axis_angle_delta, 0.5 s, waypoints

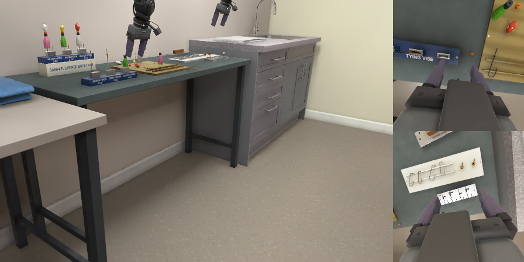R 256 -450 1043, 34 0 -94, 0 -100 0, 94. L 165 346 926, 30 3 -95, 2 -100 -3, 62. Base. Camera -908 1319 1099, 56 -75 -35, -80 -60 3

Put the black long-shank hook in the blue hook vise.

right position: 0.0 0.0 0.0
left position: 3.2 -9.5 -0.2; rotation: -0.04 1.00 -0.03 32.6
base: 0.0 0.0 0.0
